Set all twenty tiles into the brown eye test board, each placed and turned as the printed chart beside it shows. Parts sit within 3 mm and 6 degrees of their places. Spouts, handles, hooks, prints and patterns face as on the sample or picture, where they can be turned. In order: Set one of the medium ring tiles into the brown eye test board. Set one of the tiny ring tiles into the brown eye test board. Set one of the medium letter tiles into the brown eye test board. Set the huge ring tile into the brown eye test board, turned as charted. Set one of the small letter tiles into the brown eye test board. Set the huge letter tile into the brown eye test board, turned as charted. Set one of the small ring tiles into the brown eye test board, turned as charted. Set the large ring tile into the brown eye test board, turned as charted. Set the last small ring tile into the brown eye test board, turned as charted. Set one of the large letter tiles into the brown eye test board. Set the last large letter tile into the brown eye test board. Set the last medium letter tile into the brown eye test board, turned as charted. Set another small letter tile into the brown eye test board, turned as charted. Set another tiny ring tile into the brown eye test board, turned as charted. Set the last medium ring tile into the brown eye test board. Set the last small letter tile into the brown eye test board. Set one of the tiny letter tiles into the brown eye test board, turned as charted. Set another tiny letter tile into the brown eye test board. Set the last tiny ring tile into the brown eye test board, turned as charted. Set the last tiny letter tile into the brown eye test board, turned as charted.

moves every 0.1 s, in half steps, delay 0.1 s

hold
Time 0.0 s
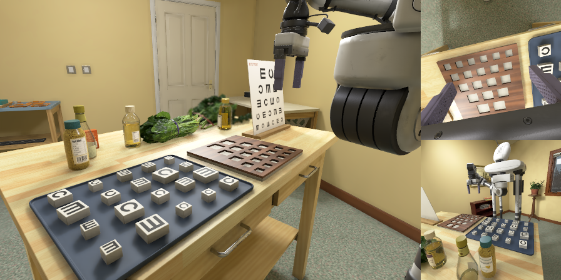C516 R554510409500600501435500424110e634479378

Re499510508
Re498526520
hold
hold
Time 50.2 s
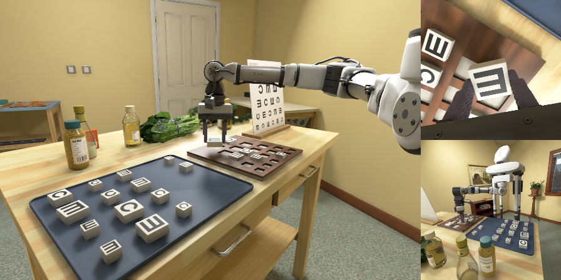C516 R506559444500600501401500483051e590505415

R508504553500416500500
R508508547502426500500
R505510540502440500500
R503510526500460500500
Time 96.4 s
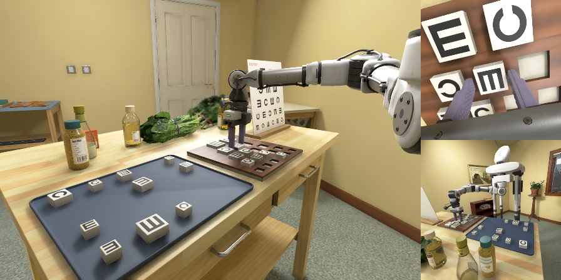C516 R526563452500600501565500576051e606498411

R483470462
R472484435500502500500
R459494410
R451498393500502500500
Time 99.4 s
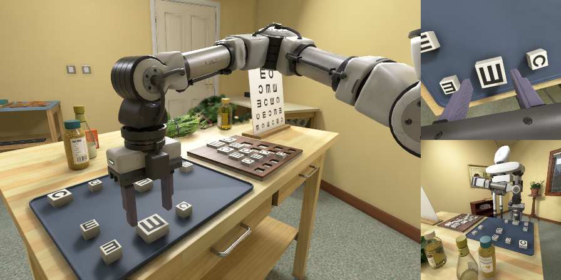C516 R475562339499600501572500570058e539487400

hold
R500516500
R502530500
R502534500
R502528500
R500516500
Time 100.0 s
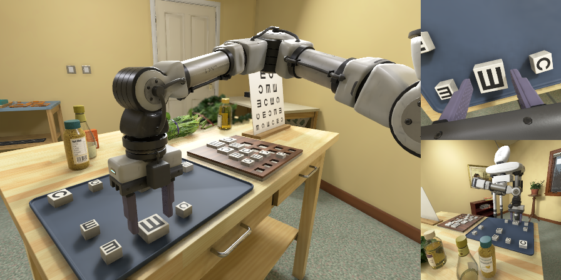C516 R476567339500600501572500570058e538489401

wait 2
R500500500500500500460
R500500500500500500460
R500500500500500500460
hold
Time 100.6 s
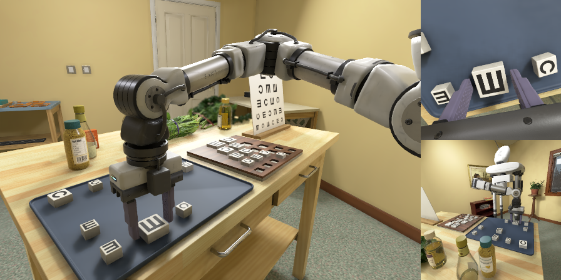C516 R475568339499600501571500570052e538490401

R500500500500500500460
R500500500500500500490
R500500500500500500490
R500500500500500500490
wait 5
R500490500
R500478502
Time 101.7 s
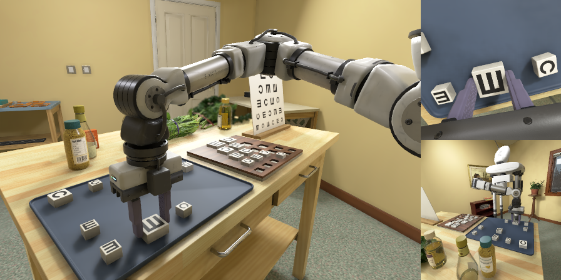C516 R475568339499600501571500570043e538489401

R505466511
R511460525
R526462551500498500500
R537470576
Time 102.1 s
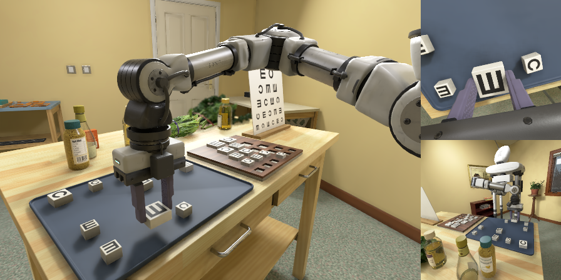C516 R478561344499600501571500570043e544486403

R548484599500498500500
R553494608500498500500
R556500616
R556500616500498498500
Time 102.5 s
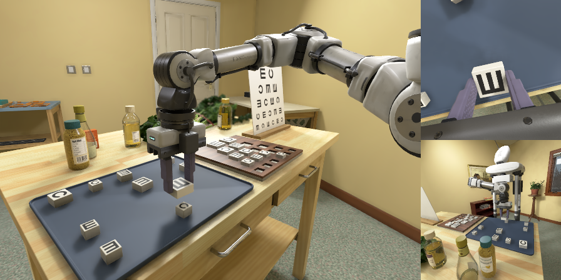C516 R488559365499600500570500571043e566485410

R556500616
R556500616500496500500
R556500616
R556500616e589518499
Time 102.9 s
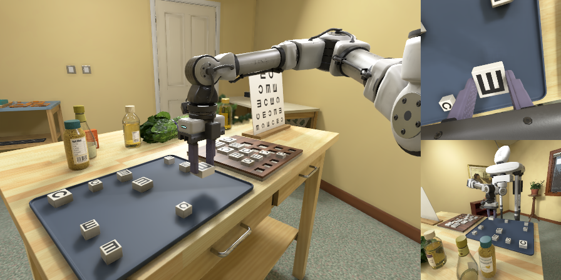C516 R500559389499600500569501573043e586488412

R556500616502498500500
R556500616
R556500618
R556500616500498500500
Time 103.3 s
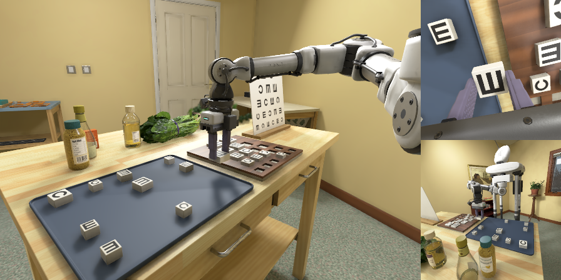C516 R511559412499600501568500573043e601491411

R556500616
R556500616500498500500
R554500618502498500500
R554500616502498498500
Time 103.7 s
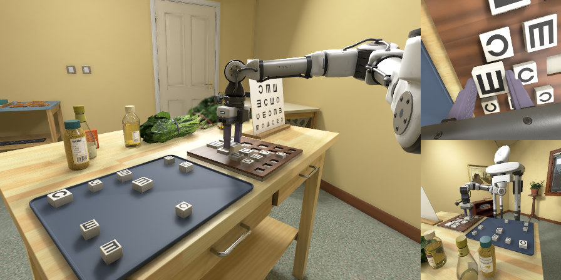C516 R522559436499600500567500574043e609494409

R556502616502498498500
R554506612502498500500
R548510599
R538510582502498500500
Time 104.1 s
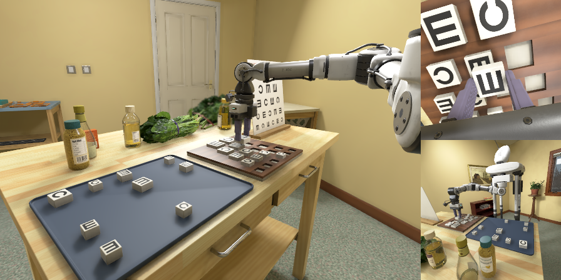C516 R533560458500600500566500575043e610497409

R525508553
R514506529500498500500
R505504509
hold
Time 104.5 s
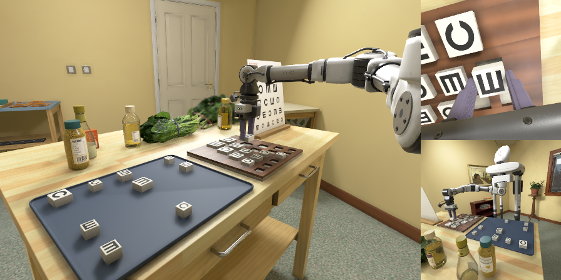C516 R537561465500600500565500576043e609498410

hold
hold
R498510498
R498520498500502500500
R500524498
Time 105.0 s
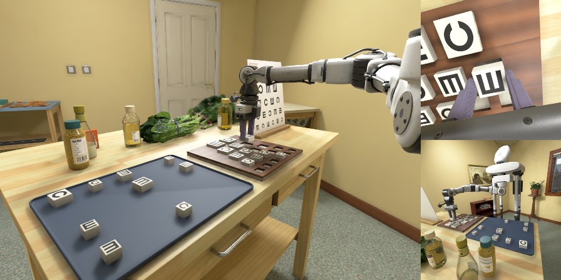C516 R537563465500600501565500576043e608499410

R500520500
R500518500
R500514500
R500510500
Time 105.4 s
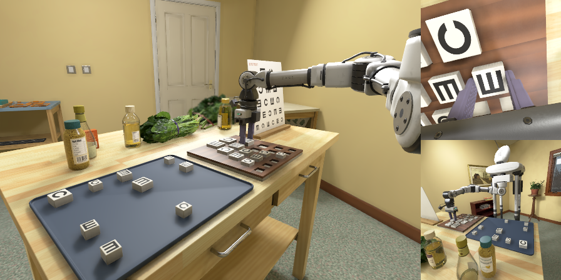C516 R537567465500600501566499575043e609501411

hold
hold
R500502500500500500510
R500502500500500500508
hold
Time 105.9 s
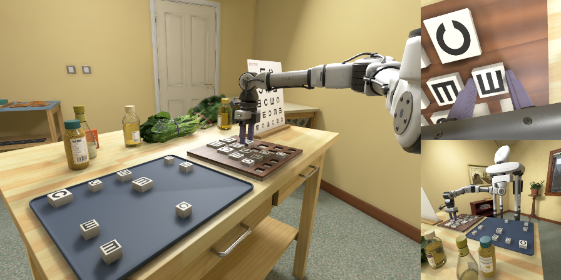C516 R537567465500600501566499575044e609501411

hold
hold
hold
hold
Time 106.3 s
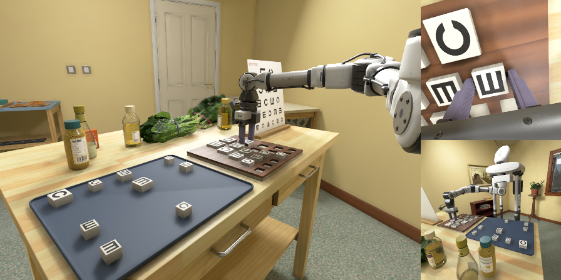C516 R537567465500600501566499575051e609501411

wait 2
R500488500
R500476498
R495464495
R488464487
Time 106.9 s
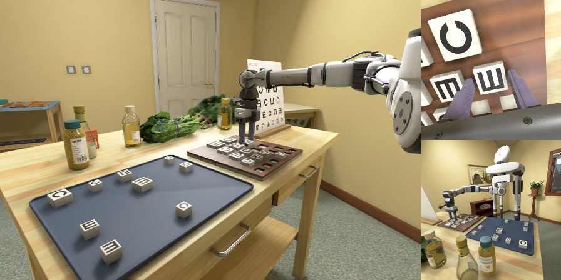C516 R537563465500600501566499575051e609499410

R470472469500498500500
R451484447
R430494424
R417498411500496500500
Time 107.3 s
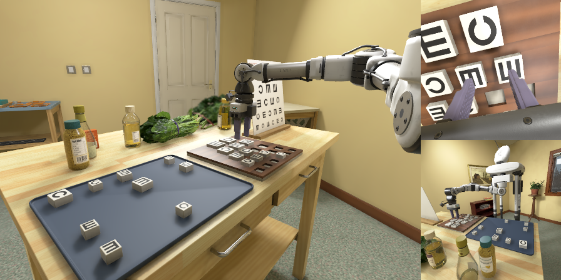C516 R528559455500600501565499576051e606496410

R410500402e457498511
R409500400500496500500
R409500400
R410500402498496500500
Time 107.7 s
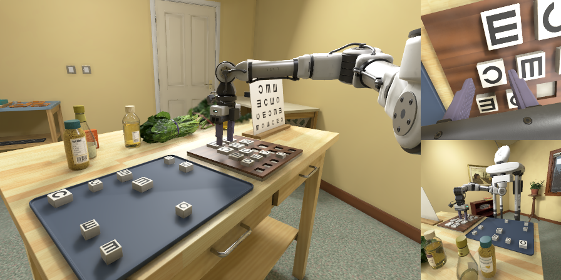C516 R510559436500600501563499578051e597495412

R410500402498496500500
R410500402
R410500402500498500500
R409500400500496500500
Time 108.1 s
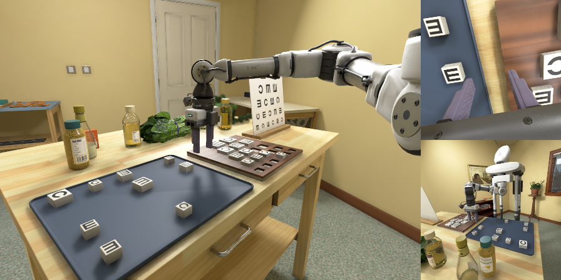C516 R491559416500600501561499579051e581493413

R409500400
R410500402500496500500
R410502404
R412506406500496502500
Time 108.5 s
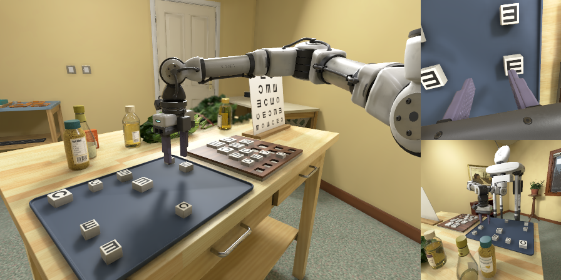C516 R473559396500600501559499581051e561493411

R424510417
R437512431
R459510457498498500500
R477508477
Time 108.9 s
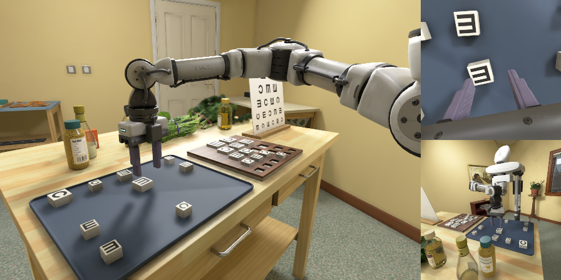C516 R460561382500600501558499581051e547494406

R493504493
R498502496
hold
hold
hold
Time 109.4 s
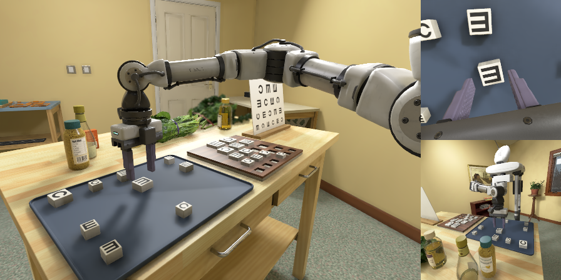C516 R459562381500600500558500582051e545495406

hold
hold
R502500500
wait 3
R500516502
R502530502
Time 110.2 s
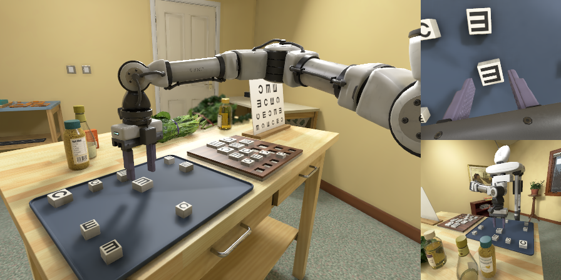C516 R459562381499600500558500582051e546495406

R502536500
R500528500
hold
R500506500
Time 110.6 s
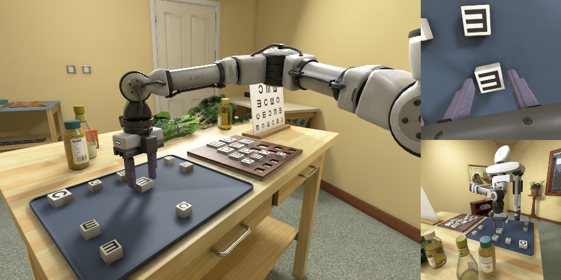C516 R460568381500600500558500582051e545498406

hold
R500500500500500500460
R500500500500500500460
R500500500500500500460
R500500500500500500460
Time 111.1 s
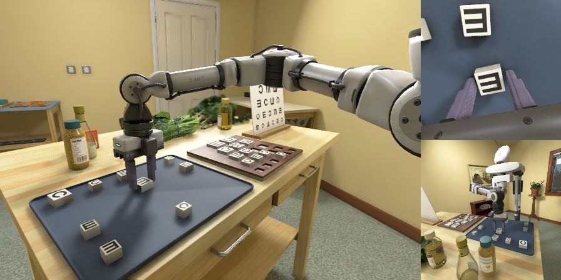C516 R460569381500600500558500582036e545498406

R500500500500500500490
R500500500500500500490
R500500500500500500490
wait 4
R500490500
R502478502500502500500
R509466509500506500500
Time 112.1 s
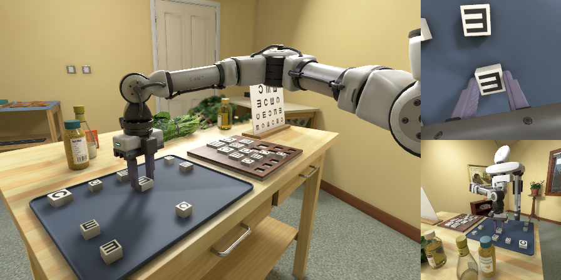C516 R460567381500600500558500582036e546497406

R522460517500512500500
R547462539500526500500
R571470558500540500500e581480522
R591484574500552500500e600486524
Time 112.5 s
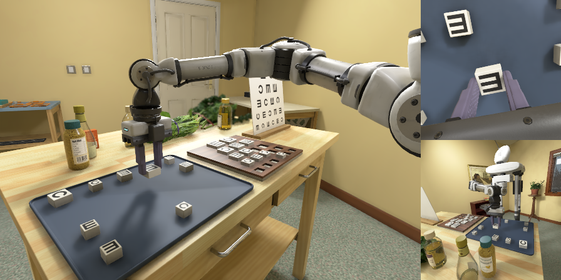C516 R468560388499600501571500571036e556492409

R600494581500558500500
R605500586500562498500
R607500588500562498500
R607500586500562498500
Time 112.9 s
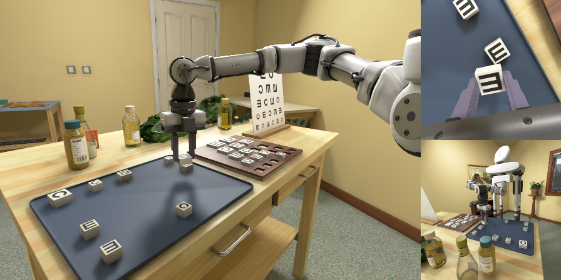C516 R489559405499600501593500536036e578489412

R607500586500562500500
R607500586500562500500
R607500588500560500500
R605500588500560498500
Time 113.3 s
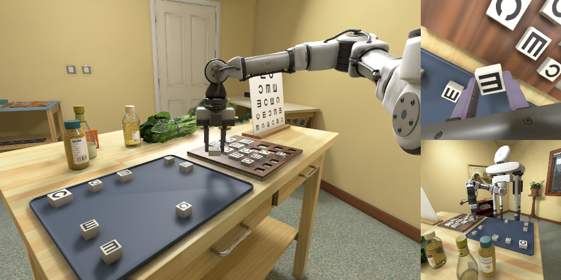C516 R508559420499600501600501499036e594487411

R605500588500562498500e578500479
R605502586500562498500
R603506582500558500500
R589508574502552500500
